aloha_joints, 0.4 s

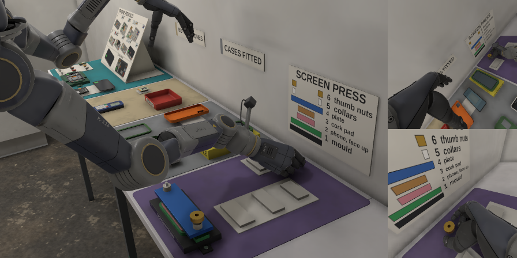R joints -4 43 -39 37 -31 -47 139, 725 -98 14, 64 31 -70, 43 -90 0, 26, tips 15 18 124, 15 76 125, 7 44 74, -10 40 66, -22 39 59. L joints 45 67 -45 92 56 -95 6, 555 252 312, 0 -1 -100, -95 31 0, 96, tips 15 12 123, 21 -106 124, 4 -106 125, -13 -107 122, -28 -104 102. Torso joints 664. Base. Camera 107 -877 610, 36 82 -44, 89 -44 -9
[0.789, 1.168, -0.779, 1.611, 0.979, -1.656, 0.102, 1.00, 0.015, 0.012, 0.123, 0.021, -0.106, 0.124, 0.004, -0.106, 0.125, -0.013, -0.107, 0.122, -0.028, -0.104, 0.102, -0.075, 0.754, -0.688, 0.639, -0.542, -0.821, 2.421, 0.28, 0.015, 0.018, 0.124, 0.015, 0.076, 0.125, 0.007, 0.044, 0.074, -0.010, 0.040, 0.066, -0.022, 0.039, 0.059, 0.664, 0.000, 0.000, 0.000]

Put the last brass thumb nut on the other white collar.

[0.788, 1.168, -0.779, 1.609, 0.979, -1.656, 0.102, 1.00, 0.015, 0.012, 0.123, 0.021, -0.106, 0.124, 0.004, -0.106, 0.125, -0.013, -0.107, 0.122, -0.028, -0.104, 0.102, -0.075, 0.756, -0.688, 0.633, -0.541, -0.819, 2.421, 0.08, 0.015, 0.031, 0.124, 0.015, 0.062, 0.126, 0.007, 0.044, 0.074, -0.010, 0.040, 0.066, -0.021, 0.039, 0.059, 0.664, 0.000, 0.000, 0.000]
